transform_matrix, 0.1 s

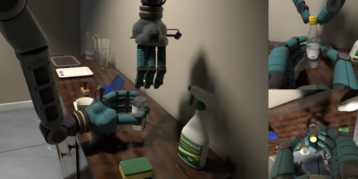R 897 -258 223, 0 0 -100, -87 -50 0, 39, tips 0 -35 232, 37 33 234, 0 33 235, -37 33 234. L 883 -240 104, 83 -56 0, -56 -83 0, 52, tips 0 41 231, 37 -37 234, 0 -39 234, -37 -40 234. Camera 42 -506 548, 87 30 -39, 35 -94 6
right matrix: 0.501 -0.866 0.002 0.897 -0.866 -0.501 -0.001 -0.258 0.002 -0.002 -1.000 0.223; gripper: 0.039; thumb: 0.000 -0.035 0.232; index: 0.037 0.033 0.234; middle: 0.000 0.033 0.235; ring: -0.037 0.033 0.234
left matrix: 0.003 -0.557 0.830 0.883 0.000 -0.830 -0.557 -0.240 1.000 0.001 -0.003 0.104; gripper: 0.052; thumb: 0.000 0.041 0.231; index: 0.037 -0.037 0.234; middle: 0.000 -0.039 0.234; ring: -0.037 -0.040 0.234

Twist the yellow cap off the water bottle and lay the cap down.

right matrix: 0.501 -0.866 0.002 0.895 -0.866 -0.501 0.000 -0.259 0.001 -0.002 -1.000 0.222; gripper: 0.030; thumb: 0.000 -0.031 0.232; index: 0.037 0.028 0.234; middle: 0.000 0.028 0.235; ring: -0.037 0.029 0.234
left matrix: 0.003 -0.557 0.830 0.882 0.001 -0.830 -0.557 -0.240 1.000 0.002 -0.002 0.104; gripper: 0.037; thumb: 0.000 0.021 0.224; index: 0.037 -0.026 0.231; middle: 0.000 -0.029 0.232; ring: -0.037 -0.029 0.232
